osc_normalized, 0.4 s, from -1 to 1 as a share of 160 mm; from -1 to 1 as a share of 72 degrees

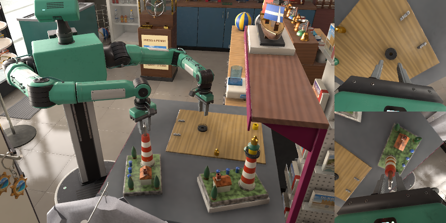R 525 224 224, 0 1 -100, 25 -97 -1, 28. L 380 611 131, 1 0 -100, -100 -9 -1, 40. Base. Camera 1501 -85 954, -78 33 -53, 41 91 -2

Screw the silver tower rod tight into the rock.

[-0.001, 0.000, 0.000, 0.000, -0.006, 0.529, 0.49, 0.000, 0.000, 0.000, 0.000, 0.000, 0.000, 0.26, 0.000, 0.000, 0.000]
